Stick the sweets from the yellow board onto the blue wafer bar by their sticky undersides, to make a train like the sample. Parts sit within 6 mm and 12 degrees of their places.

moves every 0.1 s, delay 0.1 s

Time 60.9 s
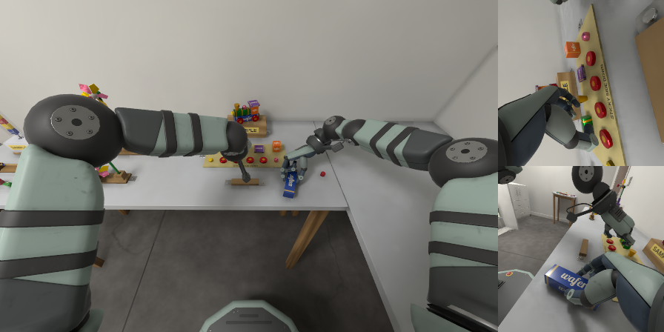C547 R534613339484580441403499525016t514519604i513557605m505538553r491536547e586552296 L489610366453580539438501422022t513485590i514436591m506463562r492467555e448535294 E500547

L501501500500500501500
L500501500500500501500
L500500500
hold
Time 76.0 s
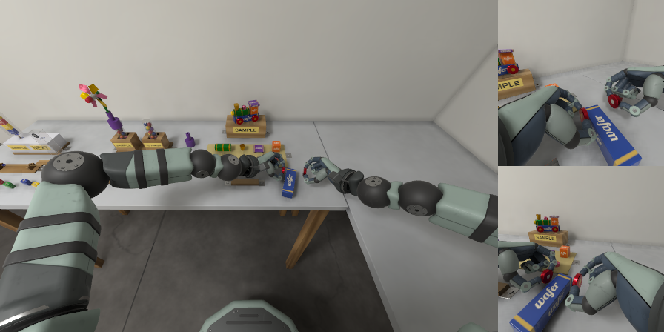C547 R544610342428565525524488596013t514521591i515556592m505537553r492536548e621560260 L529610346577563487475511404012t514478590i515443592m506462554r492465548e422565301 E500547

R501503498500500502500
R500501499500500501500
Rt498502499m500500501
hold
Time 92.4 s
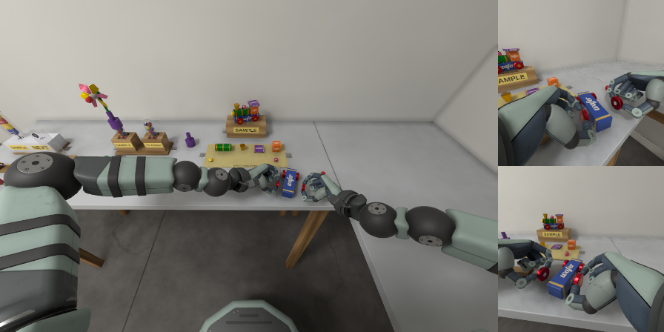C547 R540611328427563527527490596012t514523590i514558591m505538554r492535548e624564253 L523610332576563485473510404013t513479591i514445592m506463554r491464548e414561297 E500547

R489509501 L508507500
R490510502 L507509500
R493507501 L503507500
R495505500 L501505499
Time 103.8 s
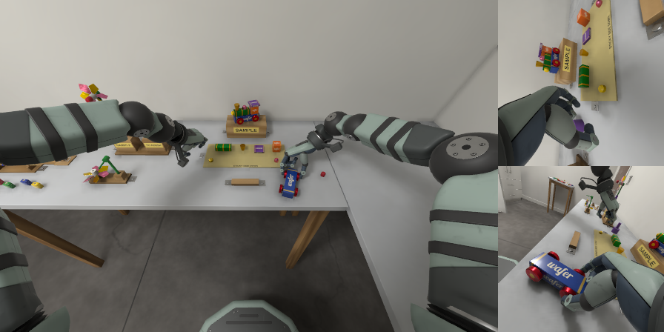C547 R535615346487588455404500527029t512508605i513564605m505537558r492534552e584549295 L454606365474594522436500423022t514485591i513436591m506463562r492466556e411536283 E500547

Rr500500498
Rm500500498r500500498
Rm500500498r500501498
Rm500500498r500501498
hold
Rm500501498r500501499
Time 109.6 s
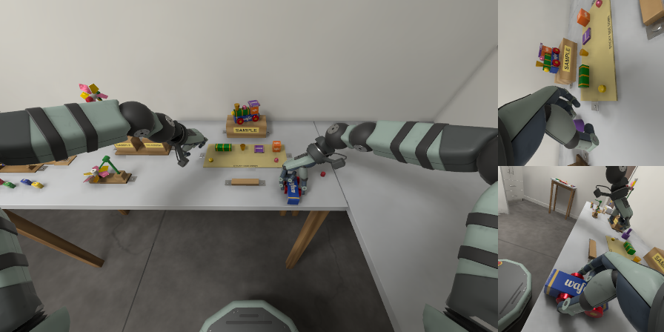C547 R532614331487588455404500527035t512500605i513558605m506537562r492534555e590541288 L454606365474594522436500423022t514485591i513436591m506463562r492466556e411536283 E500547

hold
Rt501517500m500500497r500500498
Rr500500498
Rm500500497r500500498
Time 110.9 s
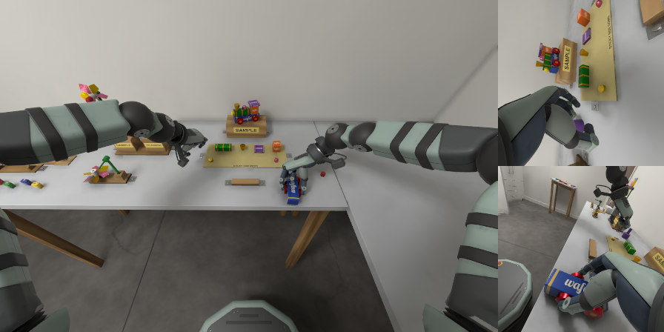C547 R532614331487588455404500527034t513501605i513556605m506538553r491536547e590541288 L454606365474594522436500423022t514485591i513436591m506463562r492466556e411536283 E500547

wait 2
Rt500508500i501493498
Rt500499500i500499500
Ri500501500
hold
Rt500500501i500501500
Rt500499500i500501500
Rt500496500i500505500r500500501
Rt500495499i500509500m500499504r500499502
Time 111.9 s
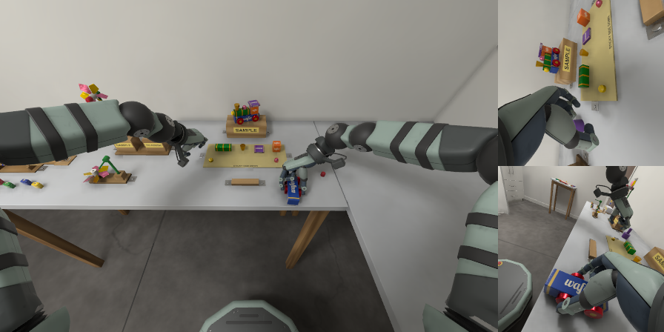C547 R532614331487588455404500527038t513498605i513559605m506538553r491536547e590541288 L454606365474594522436500423022t514485591i513436591m506463562r492466556e411536283 E500547

Ri500511500m500498506r500498507
Rt500499500i500511500m500499506r500498505
R502498503t500501500i500508500m500500505r500497507
R507496509501500499500t500502500m500500504r500500506
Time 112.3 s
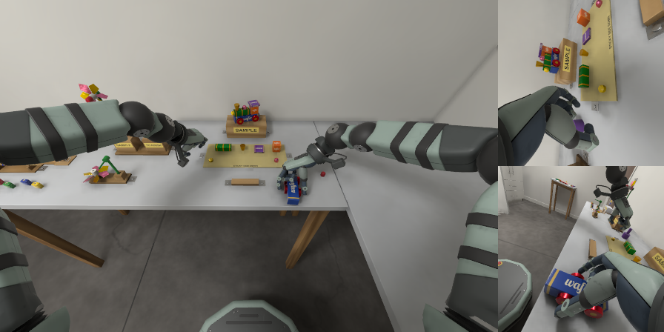C547 R532614331487588455404500527048t513493604i513570605m506536558r492534552e590541288 L454606365474594522436500423022t514485591i513436591m506463562r492466556e411536283 E500547

R510495514502499499500t500503500
R511494514502499499500r500501500
R509496510502499500500t500502500
R506497506t500503500
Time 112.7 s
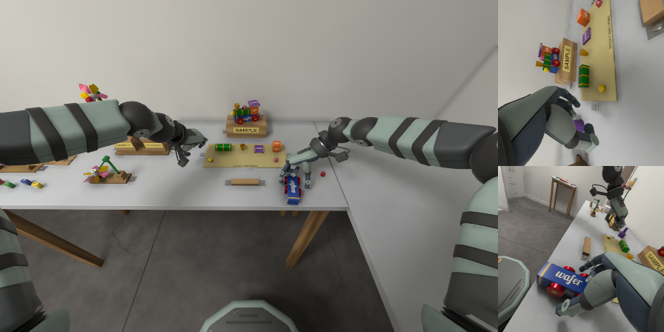C547 R535613336488589456404500526047t513496604i513575605m506536562r492534557e589542289 L454606365474594522436500423022t514485591i513436591m506463562r492466556e411536283 E500547

R503498503501500500500t500503500
Rt500503500
Rt500503500
hold
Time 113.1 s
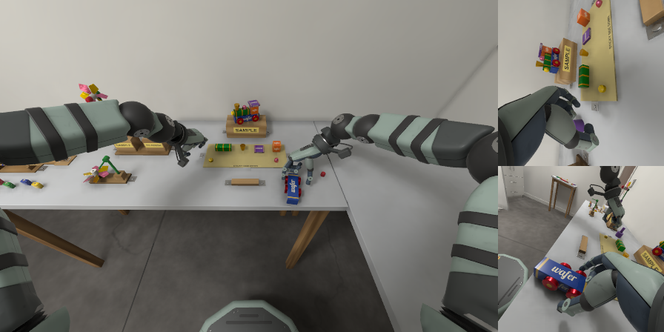C547 R537612338488590458403500526042t513501605i513575605m506536562r492534556e589542289 L454606365474594522436500423022t514485591i513436591m506463562r492466556e411536283 E500547

Rt500503500
Ri500497500
Rt500504500i500495500
Rt500504500
Rt500504500i500495500
Rt500503500i500495500
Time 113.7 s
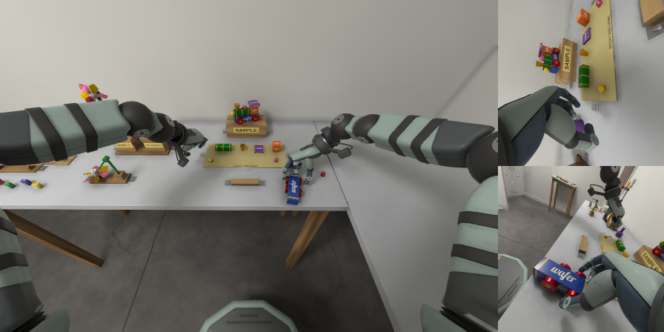C547 R537612338488590458403500526036t513505605i513571605m506536562r492534556e589542289 L454606365474594522436500423022t514485591i513436591m506463562r492466556e411536283 E500547

Rt500503500i500495500
Rt500504500i500495500
Rt500504500i499500500
Rt500503500i500496500r500500499
Rt500508500i501490499m500500498r500500498
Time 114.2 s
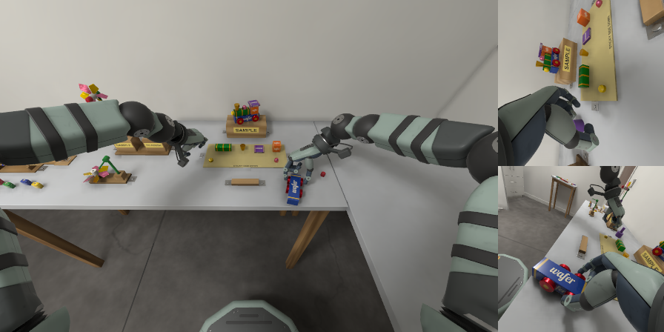C547 R537612338488590458403500526030t513509605i512567606m506536562r492534556e589542289 L454606365474594522436500423022t514485591i513436591m506463562r492466556e411536283 E500547

Rt501514498i502484497m500500497r500500497
Rt501516498i502485497
Rt501518498i502483497m500500497r500500498
Rm500500497r500500498
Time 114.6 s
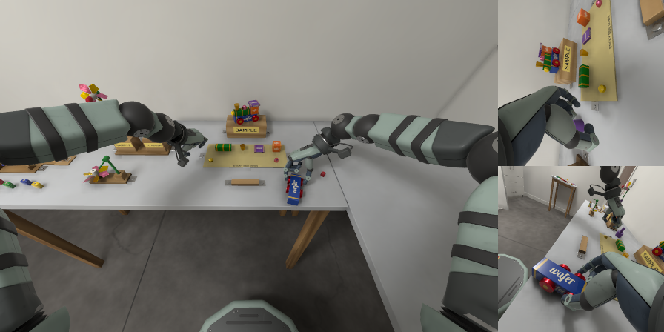C547 R537612338488590458403500526028t513509605i513564605m506536559r492534553e589542289 L454606365474594522436500423022t514485591i513436591m506463562r492466556e411536283 E500547

Rr500500498
Rm500500497r500500498
Rr500500498
Rm500500497r500500498
Rm500501498r500501498
Rr500501498
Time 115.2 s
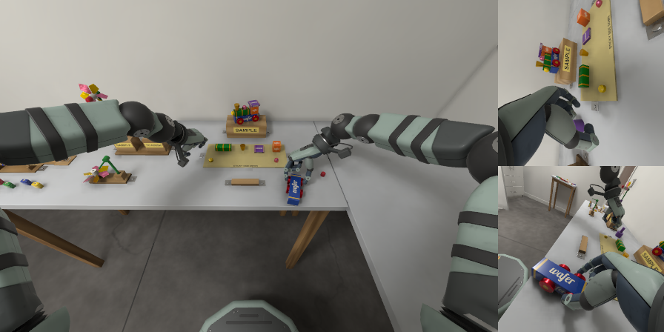C547 R537612338488590458403500526028t513510605i513564606m506536554r492534549e589542289 L454606365474594522436500423022t514485591i513436591m506463562r492466556e411536283 E500547

Rm500501499
Rr500501499
Rr500501499
Rr500501499
hold
Rr500501500
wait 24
R500498499
R500494499
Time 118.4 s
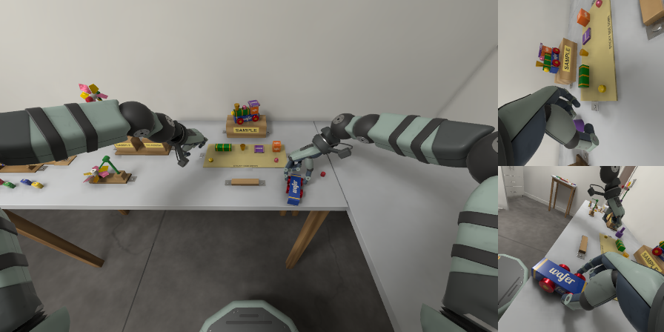C547 R537612338488590458403500526029t513510605i513564606m506538553r492536547e589542289 L454606365474594522436500423022t514485591i513436591m506463562r492466556e411536283 E500547

R499488499
R498482499t500517497i501484496
R496481499500504500500t501516496i501486496
R492484499500510500500i501486496
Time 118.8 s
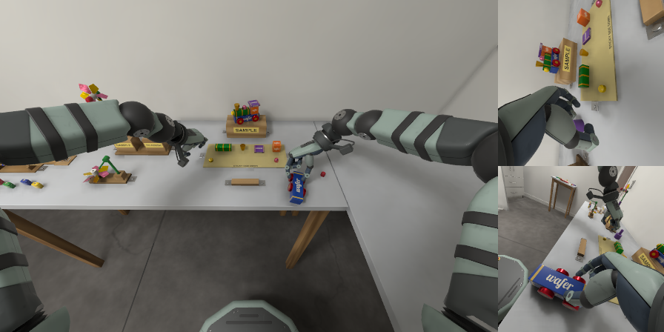C547 R537608338488590458403500526019t513516605i514557605m506538553r492536547e589541288 L454606365474594522436500423022t514485591i513436591m506463562r492466556e411536283 E500547

R488489499500515500500
R484492500500518500500e509497491
R483494500500519500500e509498492
R485495499500519500500
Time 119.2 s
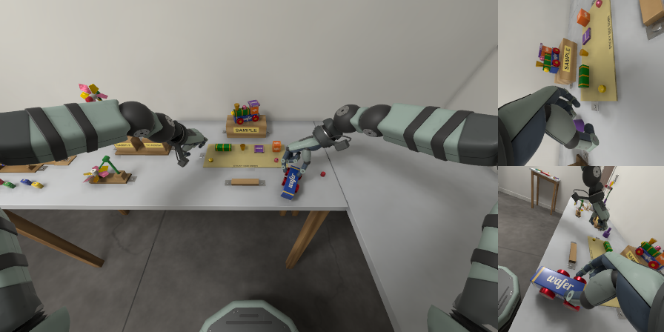C547 R531603339480590461411500545019t513516604i513557605m506538553r492536547e592538284 L454606365474594522436500423022t514485591i513436591m506463562r492466556e411536283 E500547

R485496499500519500500
R484497499501519500500
R484497499501519500500
R484497499500519500500
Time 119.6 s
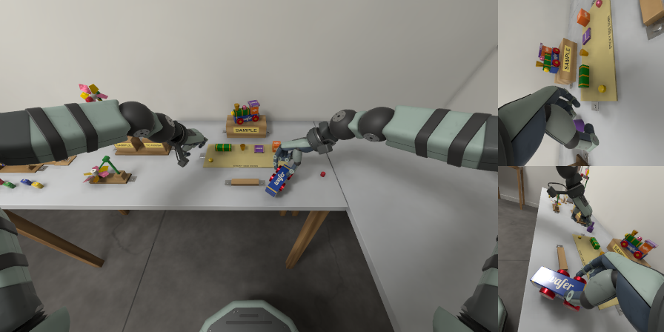C547 R524601339471590468427500568019t513516604i513557605m506538553r492536547e594536280 L454606365474594522436500423022t514485591i513436591m506463562r492466556e411536283 E500547

R483498499500519500500
R483499499500519500500
R483498499500519500500
R484499499501519500500
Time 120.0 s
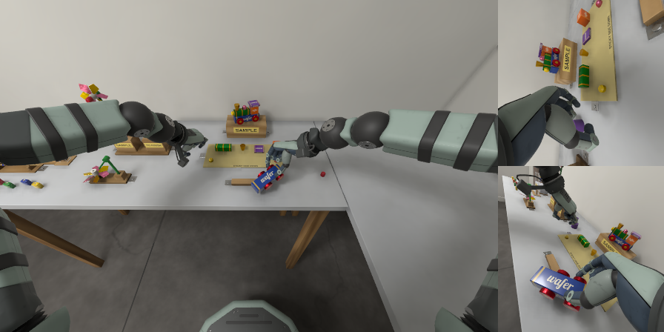C547 R517601339463590477448500586019t513516604i513557605m506538553r492536547e593533279 L454606365474594522436500423022t514485591i513436591m506463562r492466556e411536283 E500547

R485500499501519500500
R485500499500519500500
R485501499500518500500
R483502499500517501500
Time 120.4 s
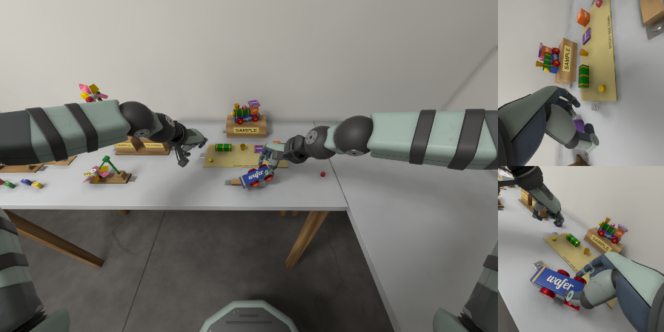C547 R510601340458590489474500597019t513516604i513557605m506538553r492536547e587528279 L454606365474594522436500423022t514485591i513436591m506463562r492466556e411536283 E500547

R485503498500515501500
R489503499500511500500
R494502499500507500500
R497501499500504500500
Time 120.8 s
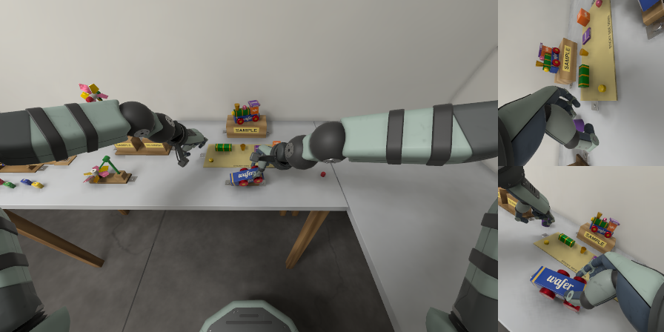C547 R504602340456590498496500600019t513516604i513557605m506538553r492536547e577524281 L454606365474594522436500423022t514485591i513436591m506463562r492466556e412536283 E500547

R499500499500502500500
hold
R500499499
hold
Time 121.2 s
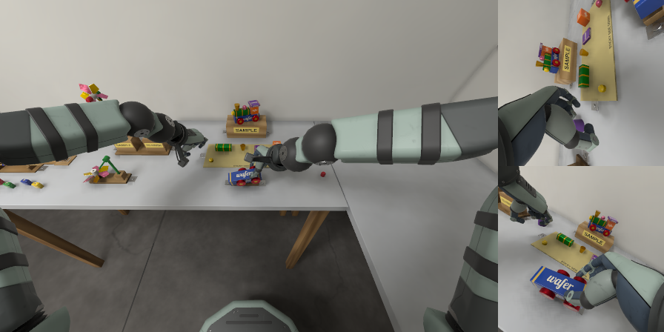C547 R503603340456590500500500600019t513516604i513557605m506538553r492536547e575524281 L454606365474594522436500423022t514485591i513436591m506463562r492466556e412536283 E500547

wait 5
R497506499
R493513500
R492514500e492510512
R494510500
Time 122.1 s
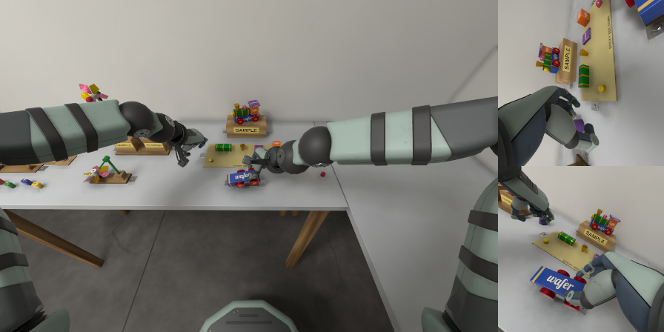C547 R502606340456590500500500600019t513516604i513557605m506538553r492536547e573525283 L454606365474594522436500423022t514485591i513436591m506463562r492466556e411536283 E500547

R497508500
R500506499t501516497
R500508499
R500510499
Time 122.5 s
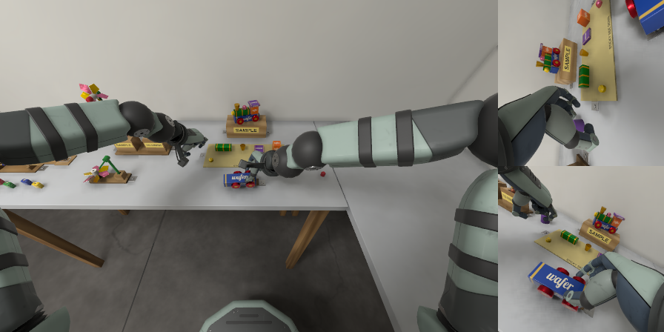C547 R500608341456590500500500600019t513516604i513557605m506538553r492536547e572527286 L454606365474594522436500423022t514485591i513436591m506463562r492466556e411536283 E500547

hold
hold
hold
hold
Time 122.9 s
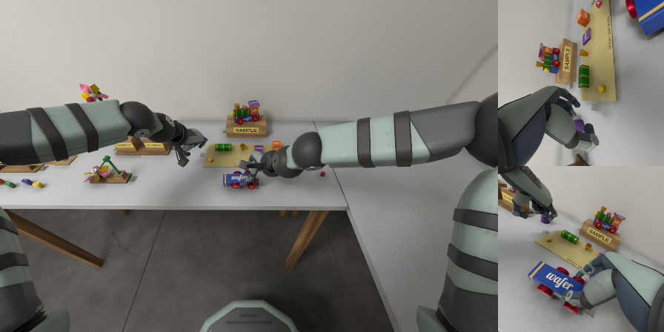C547 R500608341455590500499500600019t515515604i513556604m506538553r492536547e572527287 L454606365474594522436500423022t514485591i513436591m506463562r492466556e412536284 E500547

hold
hold
hold
hold
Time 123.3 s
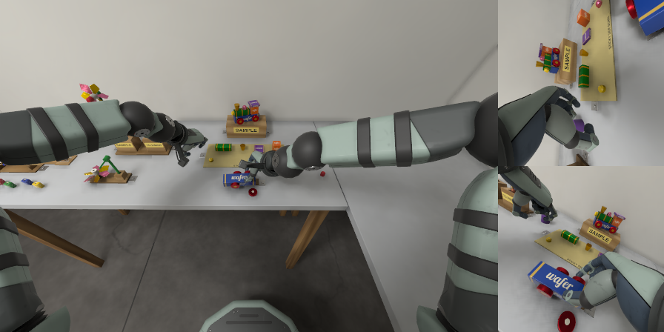C547 R500608341455590500499500600019t515515605i513556604m506538553r492536547e572527287 L454606365474594522436500423022t514485591i513436591m506463562r492466556e412536284 E500547

hold
hold
hold
Rt498517497
hold
hold
hold
Rt498517496
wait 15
R501504499t498511498i501492498
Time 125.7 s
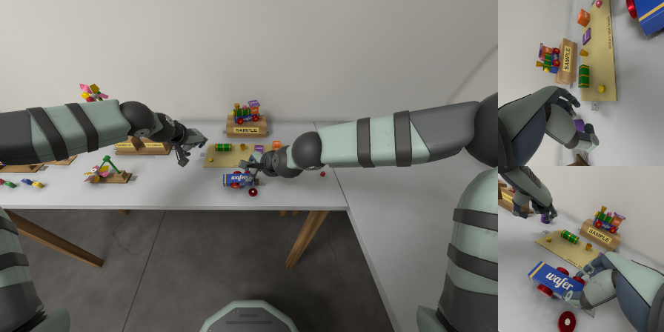C547 R500608341455589500499500600019t515515604i513555604m506538553r492536547e572527287 L454606365474594522436500423022t514485591i513436591m506463562r492466556e412536284 E500547

R501501499t500502500i500499500
R501499499t500499500i500501500
R501497498
R501496498t500499500i500501500
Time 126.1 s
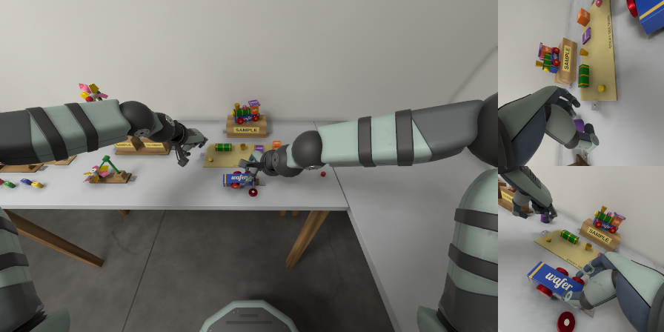C547 R500608341456590499500500600021t515514604i513556604m506538553r492536547e572527285 L454606365474594522436500423022t514485591i513436591m506463562r492466556e412536283 E500547

R500493498t500498500i500501500
R500487498500499500500t500496500i500505500
R499481497500497501500t499493500i500511501m500499504r500499504
R497481496501495502500t498491500i499514501m500498506r500498505
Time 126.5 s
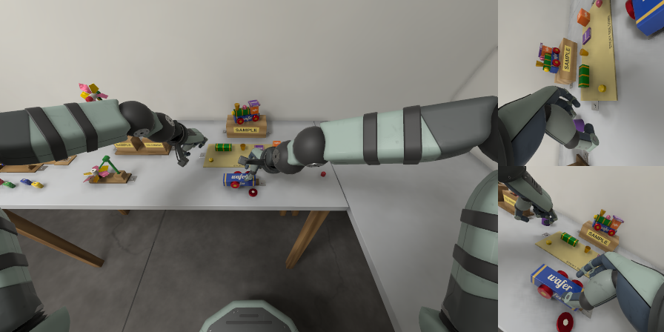C547 R500604340456590499498500600025t515511604i513560605m506537553r492536547e572525284 L454606365474594522436500423022t514485591i513436591m506463562r492466556e412536283 E500547

R496484495500494503500t498490500i499514501m500499507r500498506
R497490496500495502500t499492500i500511500m500500505r500499504
R499494498500497501500t499496500m500501504r500499503
R500497498
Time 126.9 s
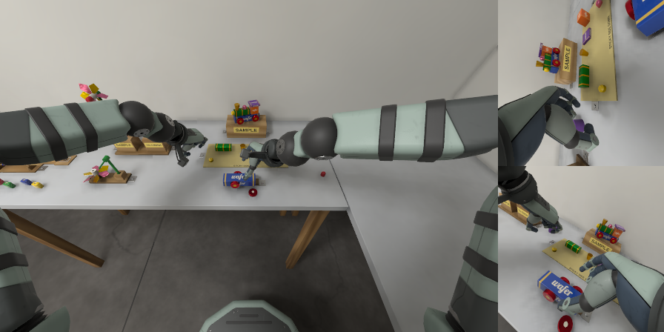C547 R498598339454589496491500600044t513500604i512576606m506536561r492534554e575524281 L454606365474594522436500423022t514485591i513436591m506463562r492466556e411536283 E500547

Rr500500501
Ri500501500r500500501
R500500499
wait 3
R495510498500502500500
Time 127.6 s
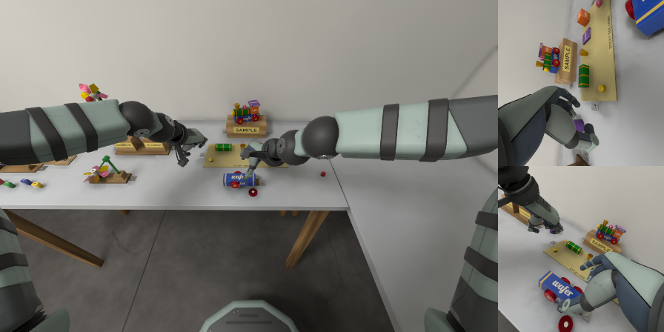C547 R498598339454588496490500600046t513500604i513579605m506537562r492534555e576524281 L454606365474594522436500423022t514485591i513436591m506463562r492466556e412536283 E500547

R490519498500504500500
R488522498500504500500 L500500499
R489519498500504500500
R493515498500503500500
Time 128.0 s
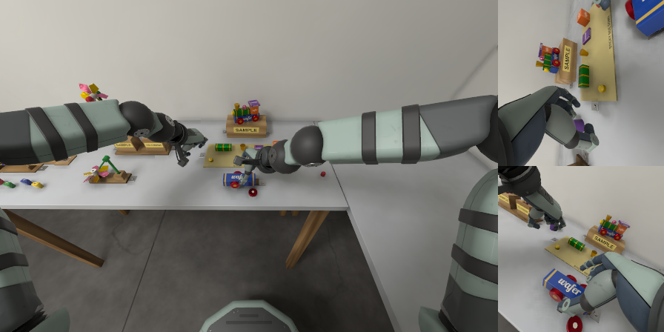C547 R495604338453588497495500600046t513500604i513579605m506537562r492534555e570525285 L454606365474594522436500423022t514485591i513436591m506463562r492466556e412536283 E500547

R497510499
R500507499
R500505499
R500503499
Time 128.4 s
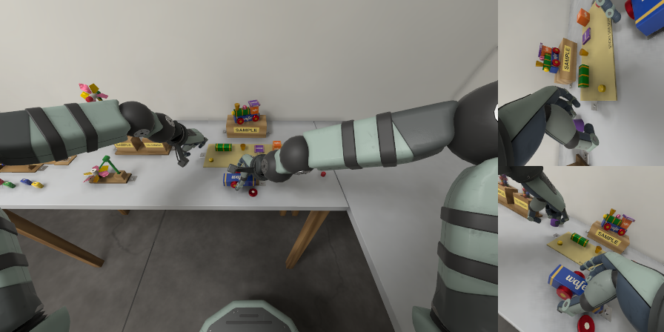C547 R493609338453588499497500600046t513500604i513579605m506537562r492534555e567527287 L454606365474594522436500423022t514485591i513436591m506463562r492466556e412536283 E500547

hold
R501500499
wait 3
Rt500503500i500497500
Rt500505500i500496500
Ri500496500
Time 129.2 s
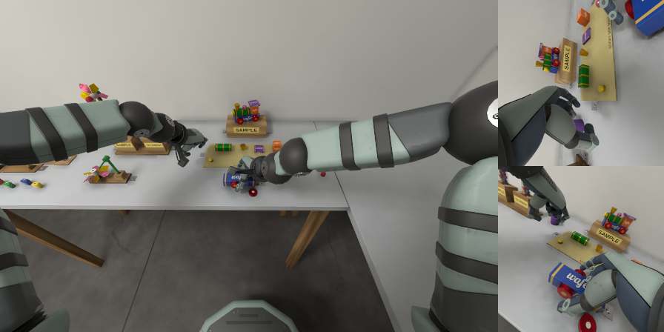C547 R493611338453588498497500600045t513500604i513578605m506537562r492534555e567528288 L454606365474594522436500423022t514485591i513436591m506463562r492466556e412536283 E500547

Rt500504500i500496500
Rt500504500i500496500
Ri500496500
Rt500504500i500495500
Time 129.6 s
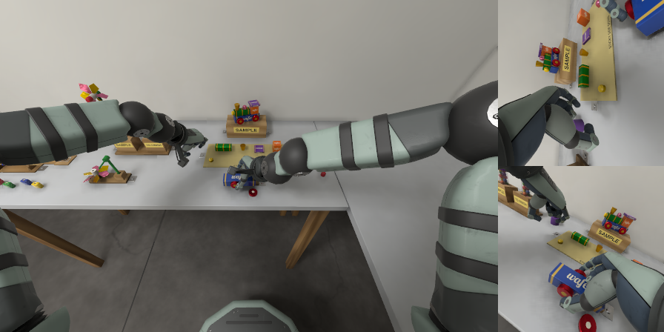C547 R493611338453588498497500600036t512506604i513572605m506537562r492534555e567528288 L454606365474594522436500423022t514485591i513436591m506463562r492466556e412536283 E500547

Ri500495500
Rt500504500i500495500
Rt500504500i500495500
Rt500501500i500498500
Rt501506499i501494499m500500499r500500499
Rt501513499i501488498m500500497r500500497
Rt501516498i501485497
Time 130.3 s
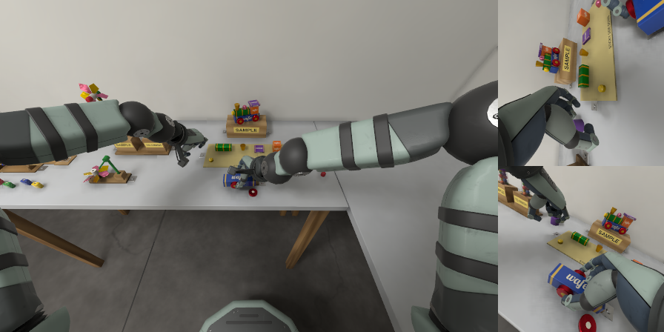C547 R493611338453588498497500600030t512509604i513567605m506537562r492534555e567528288 L454606365474594522436500423022t514485591i513436591m506463562r492466556e412536283 E500547

Rm500500497r500500498
Rt501517497i502483497m500500497r500500498
Rr500500498
Rm500500497r500500498
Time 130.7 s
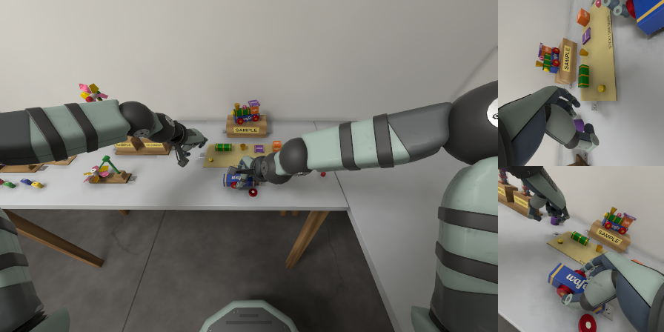C547 R493611338453588498497500600028t513511604i513566605m506537558r492534552e567528288 L454606365474594522436500423022t514485591i513436591m506463562r492466556e412536283 E500547

Rt501517498r500500498
Rm500500498r500500498
Rm500500498r500501498
Ri501484497m500500498r500501498
Rm500501498
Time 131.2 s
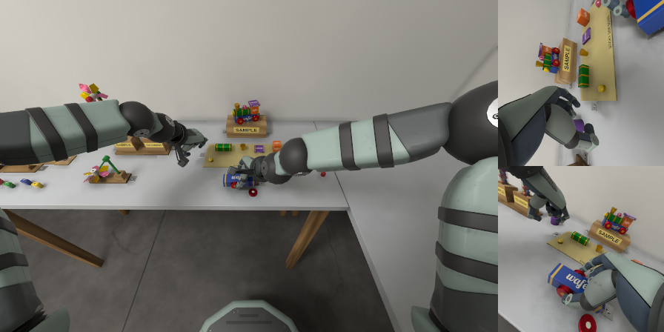C547 R492611338453588498497500600028t512511604i513566605m506537554r492534549e567528288 L454606365474594522436500423022t514485591i513436591m506463562r492466556e412536283 E500547

Rr500501499
hold
Rr500501499
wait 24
R500497499
R500494499
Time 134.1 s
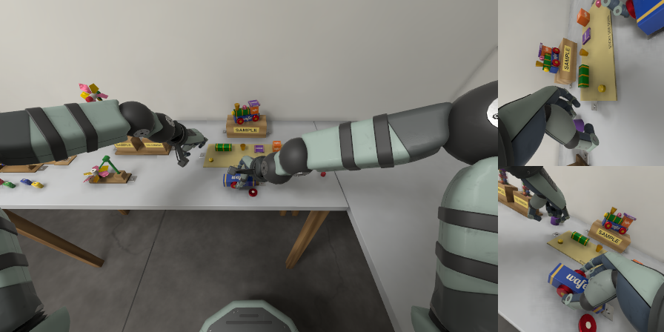C547 R492611338453588498497500600029t512511604i513566605m506538553r492536547e567528288 L454606365474594522436500423022t514485591i513436591m506463562r492466556e412536283 E500547

R501488499
R503482499
R507481499501497500500
R512487498501490500500
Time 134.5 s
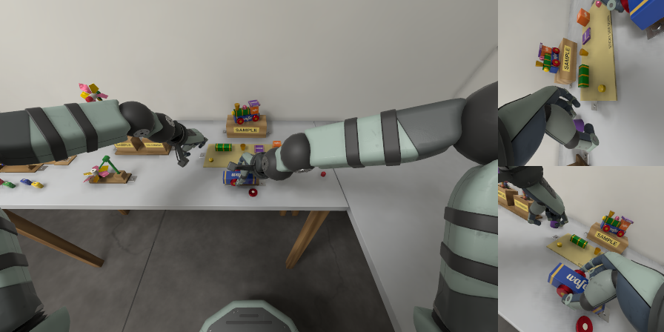C547 R493606338453588498497500600029t512511604i513566605m506538553r492536547e568525285 L454606365474594522436500423022t514485591i513436591m506463562r492466556e412536283 E500547

R517493498500485500500
R521497499499482500500
R522499499500481500500 L507498495501502501500
R520501498500481500500e529516500 L518495487502504502500
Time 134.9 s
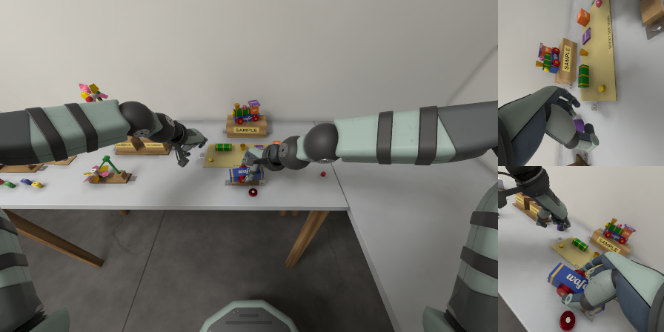C547 R499603338455589490478500598029t512511604i513566605m506538553r492536547e579527283 L454606365474594522436500423022t514485591i513436591m506463562r492466556e411536283 E500547

R520501498500481500500 L530494477504506503500
R521501498500481500500 L540495471506508505500
R521502498500481500500 L544498467507510506500
R521503498500481500500 L546500466507511505500
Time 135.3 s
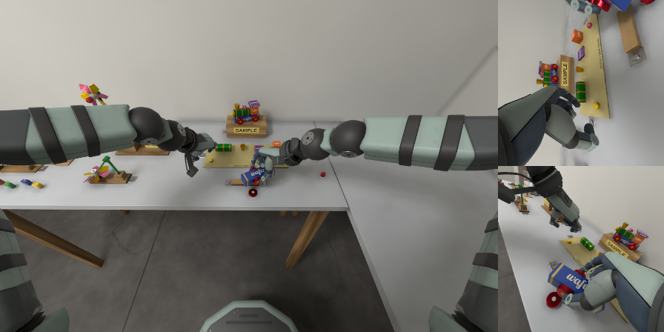C547 R508604337459589478452500588029t512511604i513566605m506538553r492536547e589533282 L465605357472591529430501429022t514485591i513436591m506463562r492466556e415532282 E500547

R520503498500481500500 L545503467506510505500e527490505
R520503498500482500500 L545504467506510505500e532491506
R520504498500482500500 L544505467506510505500e537491505
R519504498500481500500 L542506469506510505500e541491504
